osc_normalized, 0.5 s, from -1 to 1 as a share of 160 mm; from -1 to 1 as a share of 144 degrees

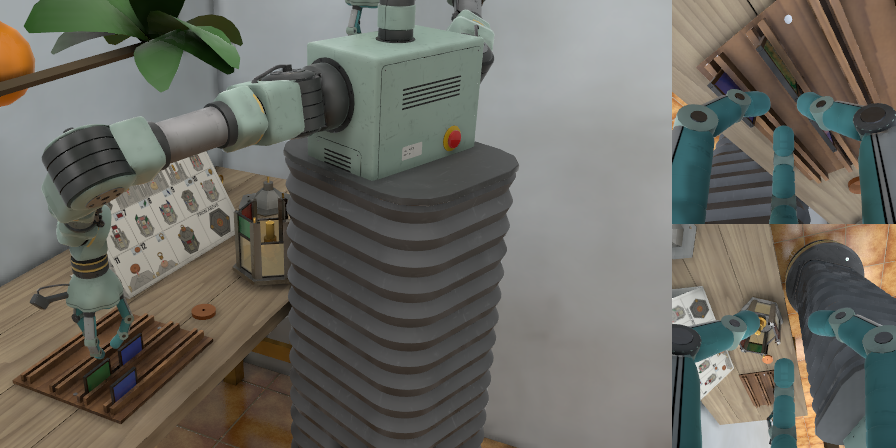R 341 -236 509, 0 0 -100, -95 32 0, 44, tips 0 -30 147, 26 15 147, -26 15 146. L 215 518 100, 0 -1 -100, 95 31 0, 25, tips 0 20 146, 18 -11 147, -17 -10 147. Base. Camera -863 939 854, 67 -61 -43, -67 -74 1

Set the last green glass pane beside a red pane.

[0.002, 0.000, 0.000, 0.000, 0.000, 0.000, 0.38, 0.000, 0.000, 0.000, 0.000, 0.000, 0.000, 0.000, 0.000, 0.000, -0.003, 0.024, -0.051, 0.001, -0.001, 0.007, 0.64, 0.000, 0.000, 0.000, 0.000, 0.000, 0.000, 0.000, 0.000, 0.000, 0.000, 0.000, 0.000]
